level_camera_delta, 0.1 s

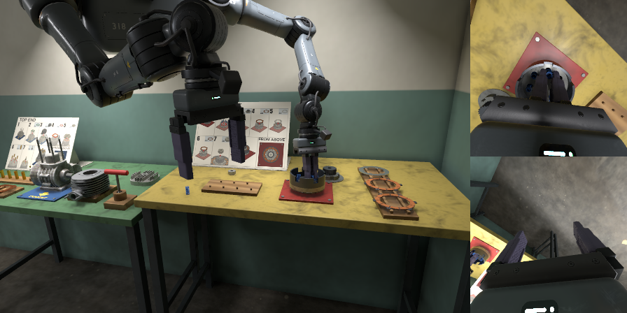R -42 156 480, 4 100 -1, -79 3 -62, 94. L 234 358 928, 3 98 -21, -98 0 -18, 12. Base. Camera 431, -1 29 96, 100 4 0

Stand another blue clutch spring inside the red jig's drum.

R500500500 L500508500500500500488
